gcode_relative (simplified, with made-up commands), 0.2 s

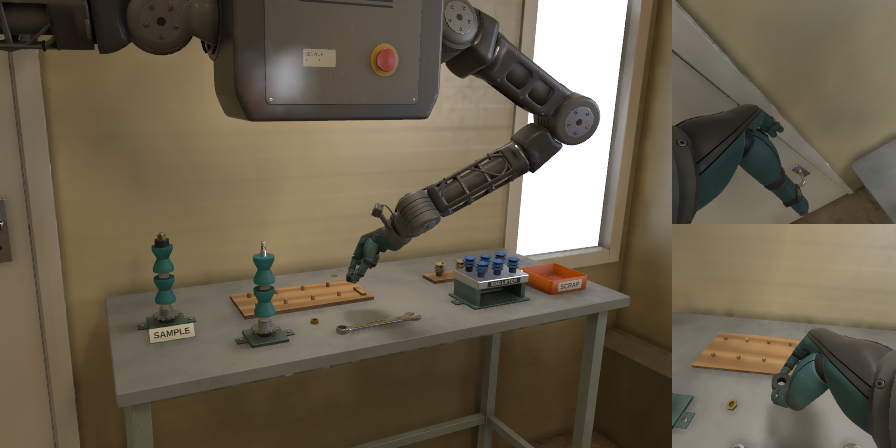R 236 -176 101, 10 48 -87, 98 -20 0, 13, tips 15 27 124, 15 66 125, 7 44 66, -10 41 58. L 456 444 598, 0 0 -100, -100 0 0, 96, tips 15 12 123, 21 -106 124, 4 -106 125, -13 -107 122. Base. Camera -863 361 509, 89 -40 -23, -41 -91 1

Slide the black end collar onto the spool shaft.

T1 G91 G1 X-11.2 Y33.5 Z26.3 A-0.2 B0.0 C-0.9 S0.0
T1 M100 (thumb) -1.0 -1.2 0.0
T1 M100 (index) -1.1 1.9 1.0
T1 M100 (middle) 0.1 1.0 -0.9
T1 M100 (ring) 0.0 0.8 -1.6
